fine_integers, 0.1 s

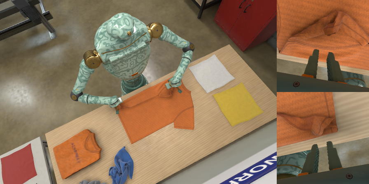R 251 -245 879, -26 -1 -97, -1 -100 1, 18. L 332 237 887, -27 1 -96, -2 -100 0, 19. Base. Camera 751 -148 2189, -36 8 -93, 45 89 -9
25118,-24547,87916,31076,-238,-4089,1821,33214,23732,88708,-31079,252,4233,1853,0,0,0

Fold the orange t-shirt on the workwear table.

22818,-24527,85855,30919,-225,-5345,1821,31915,23767,86043,-30850,246,5478,1853,-2,0,-1
